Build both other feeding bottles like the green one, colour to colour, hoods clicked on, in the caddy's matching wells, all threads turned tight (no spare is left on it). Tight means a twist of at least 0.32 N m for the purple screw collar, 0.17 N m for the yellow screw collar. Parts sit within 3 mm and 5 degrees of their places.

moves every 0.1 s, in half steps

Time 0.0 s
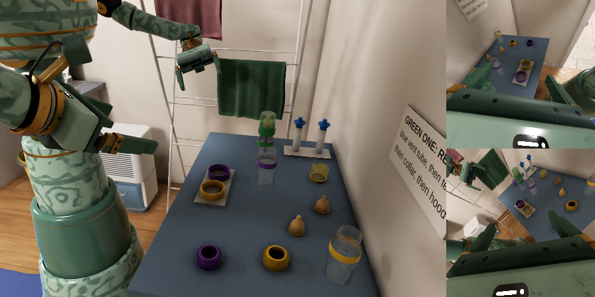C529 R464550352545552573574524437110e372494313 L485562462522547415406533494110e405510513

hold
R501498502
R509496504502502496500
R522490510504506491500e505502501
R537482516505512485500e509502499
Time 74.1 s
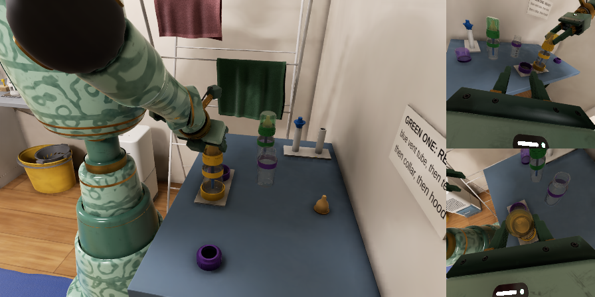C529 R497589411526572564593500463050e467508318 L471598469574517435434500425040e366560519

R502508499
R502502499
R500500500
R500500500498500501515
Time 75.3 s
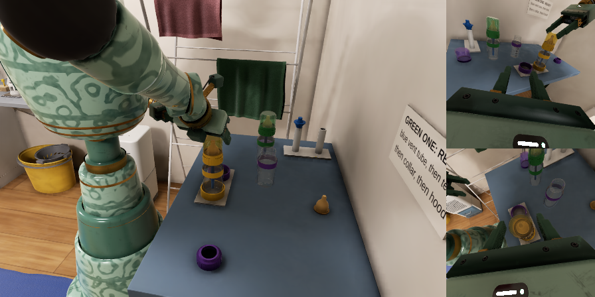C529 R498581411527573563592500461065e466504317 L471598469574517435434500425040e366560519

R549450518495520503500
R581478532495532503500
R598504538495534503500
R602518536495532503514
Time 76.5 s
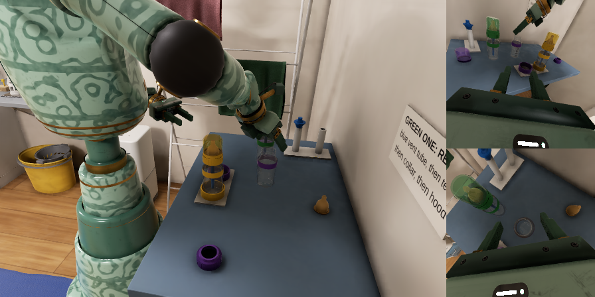C529 R537593425547579539564500423079e490520341 L471598469574517435434500425040e366560519

hold
R500500500
R499502498
R499510498
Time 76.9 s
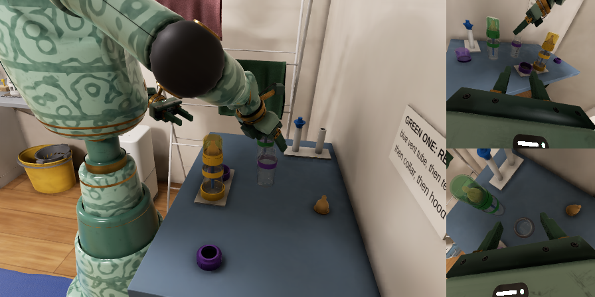C529 R537593425547579538563500423079e490521341 L471598469574517435434500425040e366560519

R499520498
R500538500
R498552501
R498560501
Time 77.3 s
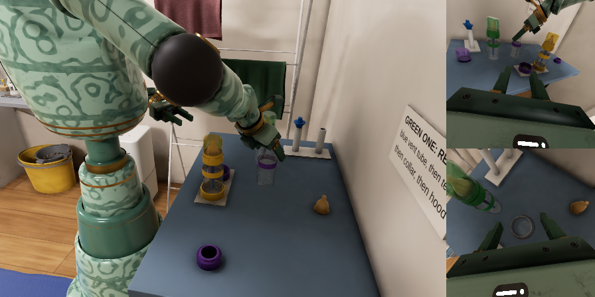C529 R537602425547579538563500423079e489524343 L471598469574517435434500425040e366560519

R499558498
R499544498
R500528500
R498512501
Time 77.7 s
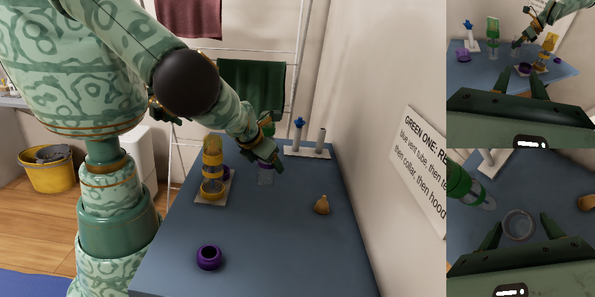C529 R537611425547579539563500423079e489530346 L471598469574517435434500425040e366560519

hold
hold
hold
R500500500500500500469
hold
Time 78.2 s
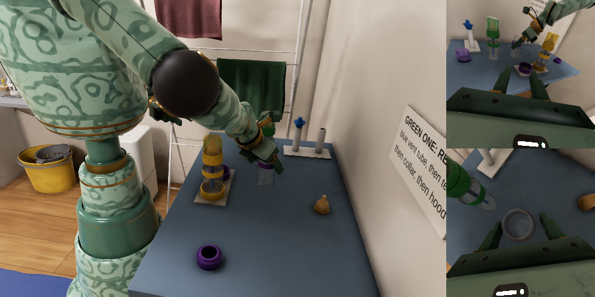C529 R537611425547579538563500423061e488530346 L471598469574517435434500425040e366560519

hold
hold
R500492500
R500480500500500500492
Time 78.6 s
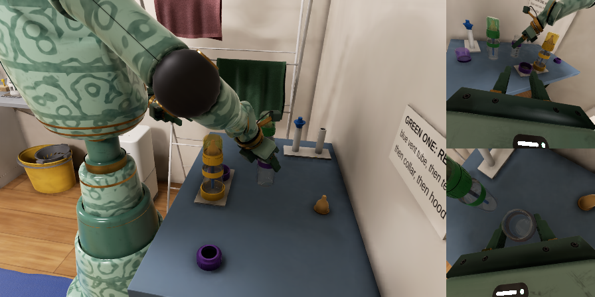C529 R537610425547579539563500423055e489530346 L471598469574517435434500425040e366560519

R497458499500506500500
R491434501500514500500
R473424506500528500500
R450428510498548501500
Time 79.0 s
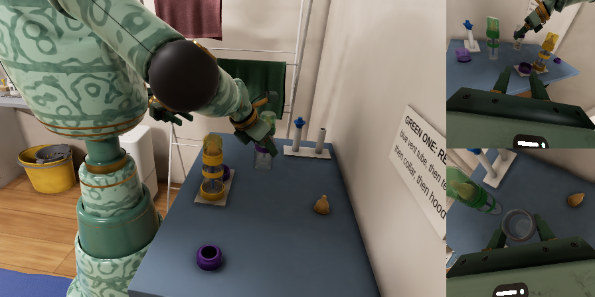C529 R533597425552579531551500414055e488526343 L471598469574517435434500425040e366560519

R431442512498560501500e501534530
R417458516499562498500
R409480518499562498500
R409502518497562499500
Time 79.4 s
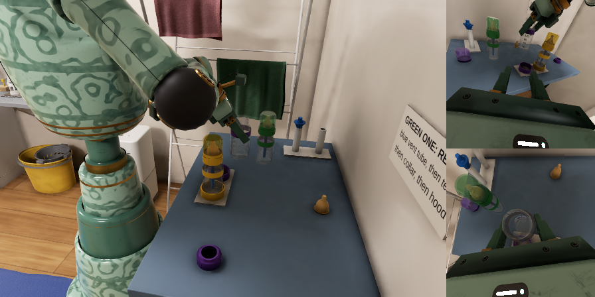C529 R515589428560580505508501400055e487537351 L471598469574517435434500425040e366560519

R419524516497560499500
R435546512499554498500
R456552507499542498500
R478544501500524500500
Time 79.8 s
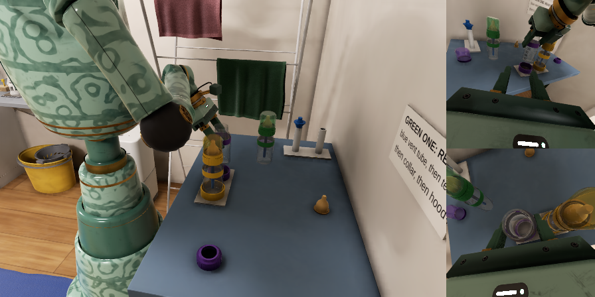C529 R503598431559579483473500404055e476555367 L471598469574517435434500425040e366560519

R491528501500510500500
hold
hold
hold
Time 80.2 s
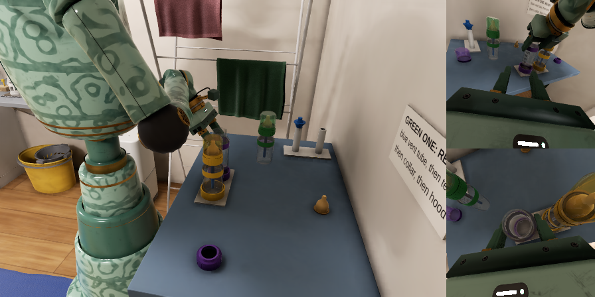C529 R503601431558579482470500404055e474557368 L471598469574517435434500425040e366560519

R500510500
R501522502
R501532502
R500536500
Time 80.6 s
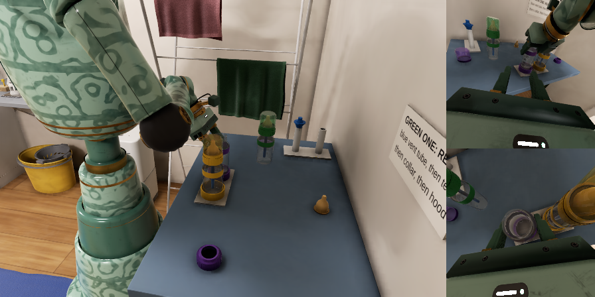C529 R503606431558579482471500404055e475557369 L471598469574517435434500425040e366560519

R497530499
R500522500
hold
R500504500
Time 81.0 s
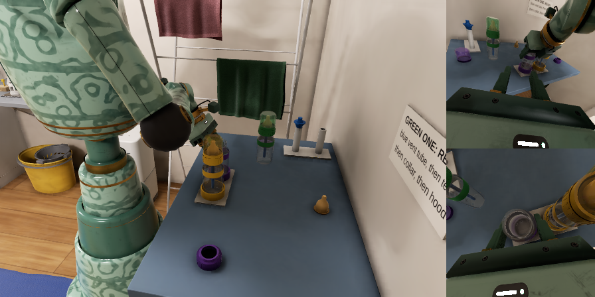C529 R503610431559579482471500404055e475556369 L471598469574517435434500425040e366560519

hold
hold
R500500500
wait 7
R500500500500500500513
hold
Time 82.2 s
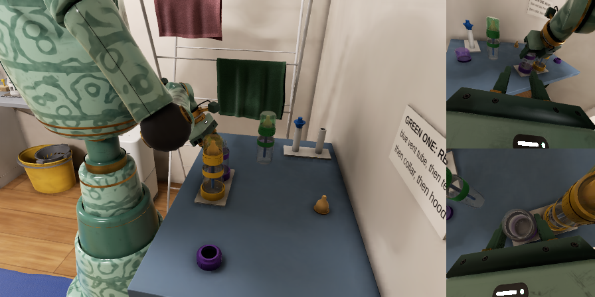C529 R503610431558579482471500404068e475557369 L471598469574517435434500425040e366560519

hold
hold
R500496500
R500486500
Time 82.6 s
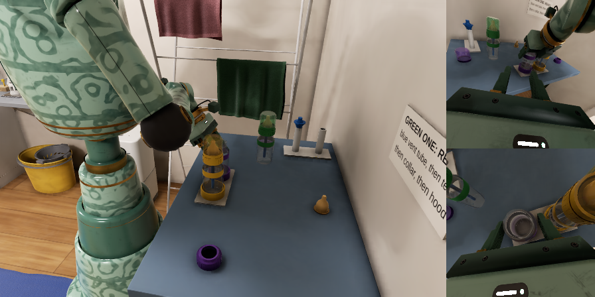C529 R503609431558579482471500404068e475556369 L471598469574517435434500425040e366560519

R500468500
R500440500
R507416505500496500500
R533414521501486497500
